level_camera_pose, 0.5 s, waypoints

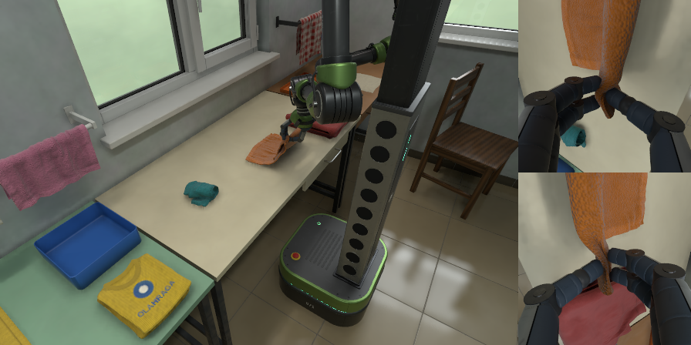R 209 668 1226, -41 87 28, -71 -50 49, 3, tips 0 -9 143, 12 11 146, -12 12 145. L 98 669 1065, -41 87 28, 71 50 -50, 2, tips 0 9 143, 12 -11 145, -12 -10 145. Base. Camera 979, -2 62 78, 100 3 0
R552667557459587528429450549003t500500500i500500500m500500500 L524667516459587528571550450002t500500500i500500500m500500500 B500500500

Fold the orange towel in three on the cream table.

R556667554463589526427455551000t500520489i500482491m500482492 L526667515462588526573547449000t500479488i500519491m500517492
